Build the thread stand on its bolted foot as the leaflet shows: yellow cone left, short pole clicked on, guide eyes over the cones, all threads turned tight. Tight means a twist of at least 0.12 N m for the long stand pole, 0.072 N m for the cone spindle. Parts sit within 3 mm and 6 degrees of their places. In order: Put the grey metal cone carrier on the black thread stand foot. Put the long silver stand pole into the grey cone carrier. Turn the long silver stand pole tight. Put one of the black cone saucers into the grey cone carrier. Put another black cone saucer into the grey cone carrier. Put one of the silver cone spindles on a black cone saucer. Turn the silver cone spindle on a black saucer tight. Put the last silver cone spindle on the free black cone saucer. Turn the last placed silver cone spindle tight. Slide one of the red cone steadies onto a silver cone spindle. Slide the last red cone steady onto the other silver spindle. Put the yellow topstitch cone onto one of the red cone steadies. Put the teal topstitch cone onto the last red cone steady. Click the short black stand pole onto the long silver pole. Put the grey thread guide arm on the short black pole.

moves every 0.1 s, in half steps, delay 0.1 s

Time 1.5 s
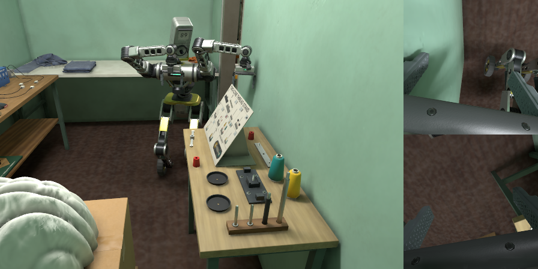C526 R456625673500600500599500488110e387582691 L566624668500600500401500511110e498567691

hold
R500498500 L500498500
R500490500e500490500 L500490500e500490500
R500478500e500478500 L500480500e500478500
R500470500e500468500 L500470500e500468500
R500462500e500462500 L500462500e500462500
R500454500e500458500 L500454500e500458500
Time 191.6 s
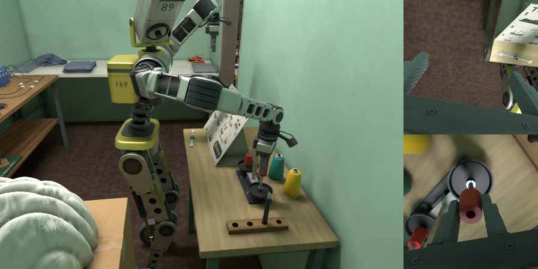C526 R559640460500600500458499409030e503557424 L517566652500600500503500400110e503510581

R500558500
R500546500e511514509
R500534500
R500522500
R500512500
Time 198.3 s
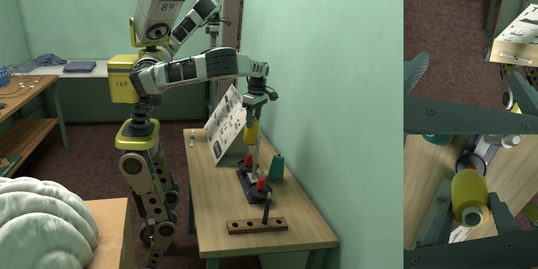C526 R554613502500600500435500424048e515541443 L517566652500600500503500400110e503510581

R503510499
R504522501
R504532501
R502538501e507510507
R500550500
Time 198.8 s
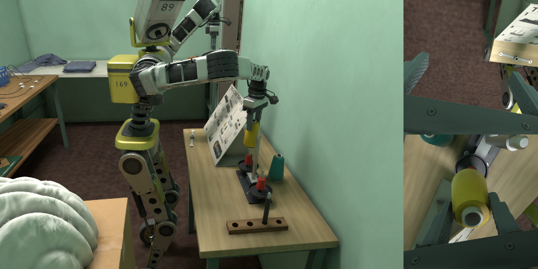C526 R554617502500600500435500424048e517543444 L517566652500600500503500400110e503510581

R500560500
R500566500
R500564500
R500554500
R500542500
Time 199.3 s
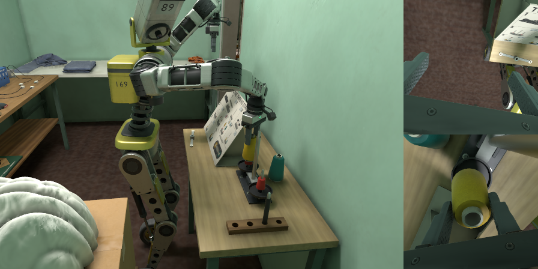C526 R554634502499600500435500424048e519550446 L517566652500600500503500400110e503510581

R501530503
R501520503
R503510502
R503504502501500498500
hold
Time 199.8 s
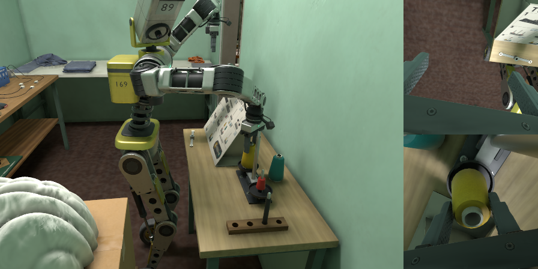C526 R554641502499600499435499424048e521554447 L517566652500600500503500400110e503510581

R502502501
hold
R505502503
R506502506
R506502506
hold
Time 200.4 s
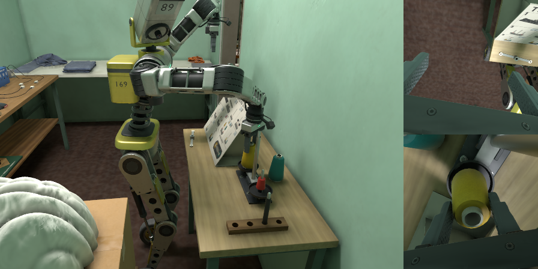C526 R554641502498600498435498424048e521554448 L516566652500600500503500400110e503510581

hold
R506502506505500496520
hold
hold
R500500500501500498500
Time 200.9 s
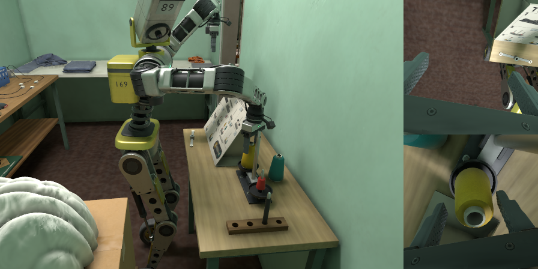C526 R555642503499600499435499424068e521554448 L517566652500600500503500400110e503510581

R499492497
R501480498
R500464500
R500450500
R515450495500500500504
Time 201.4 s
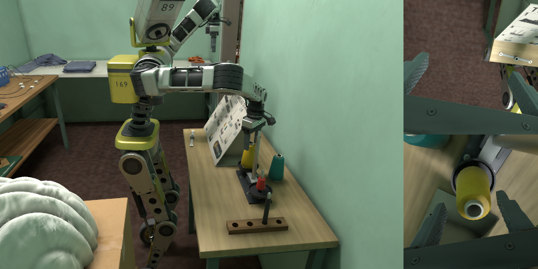C526 R555636503500600500435500424068e521552447 L517566652500600500503500400110e503510581

R542464491
R569486483
R586510478
R590530475
R580546476
